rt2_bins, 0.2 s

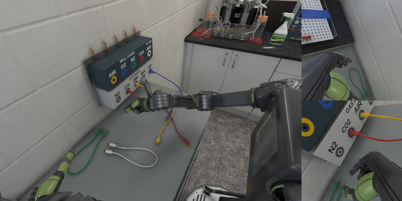R 634 -18 166, 72 52 -47, 36 -85 -39, 17, tips 15 24 124, 15 69 125, 7 43 74, -10 40 66, -21 39 60. L 533 360 342, 69 -62 -37, -37 -74 56, 96, tips 15 12 123, 21 -106 124, 4 -106 125, -13 -107 122, -28 -104 102. Base. Camera 252 380 694, 38 -64 -66, -88 -48 -4

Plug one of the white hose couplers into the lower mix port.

0 128 149 114 104 132 137 209 128 128 128 128 128 128 128 128 128 128 128 128 128 128 128 128 128 128 128 128 128 0 128 128 128 128 128 128 128 128 128 128 128 128 128 128 128 128 128 128
